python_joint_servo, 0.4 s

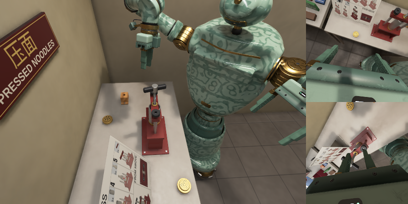R joints 152 55 -108 122 149 -104 -9, 410 -215 388, 24 8 -97, -93 -27 -26, 37. L joints 87 69 -31 137 -119 121 -13, 388 248 378, 44 -30 -85, -62 -78 -5, 110. Torso joints 269. Base. Camera 806 177 734, -52 -47 -71, -67 74 0
right.servo_j([2.659, 0.952, -1.892, 2.137, 2.603, -1.809, -0.156])
right.gripper.move(0.037)
left.servo_j([1.513, 1.201, -0.545, 2.383, -2.077, 2.119, -0.234])
left.gripper.move(0.110)
torso.move(0.269)
base.move(0.000, 0.000, 0.000)

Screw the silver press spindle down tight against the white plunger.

finish()
